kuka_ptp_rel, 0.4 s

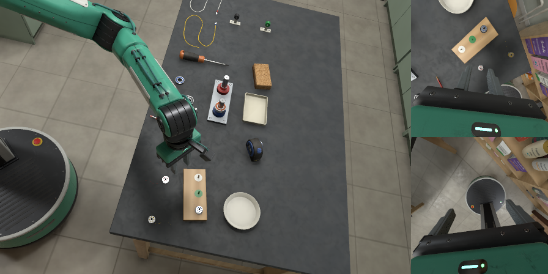R joints 80 12 -79 126 -93 103 -68, 346 27 316, 0 0 -100, 0 -100 0, 110. L joints 41 47 -29 82 53 -93 13, 663 468 172, 17 -1 -99, 0 -100 1, 34. Torso joints 770. Camera 892 206 995, -27 40 -88, 66 74 14

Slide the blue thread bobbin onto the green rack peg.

R: PTP_REL {A1 0.14, A2 -0.12, A3 0.14, A4 0.05, A5 0.20, A6 0.10, A7 0.18}
L: PTP_REL {A1 6.94, A2 -9.49, A3 -1.96, A4 -19.21, A5 -6.24, A6 8.68, A7 -8.12}
SET_torso({t1 -1.3})
